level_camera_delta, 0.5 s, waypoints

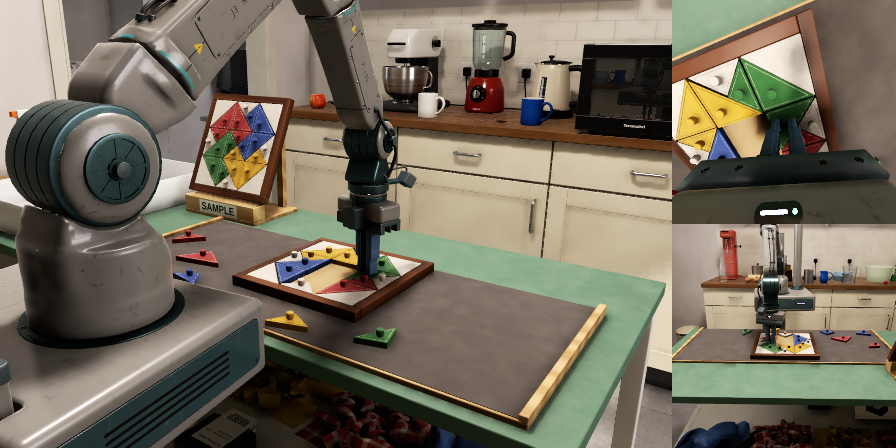R 54 379 990, 0 100 0, 65 0 -76, 10. Base. Camera 423, 0 29 96, 100 0 0

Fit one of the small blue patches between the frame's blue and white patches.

R501501500500500500514 B500500500
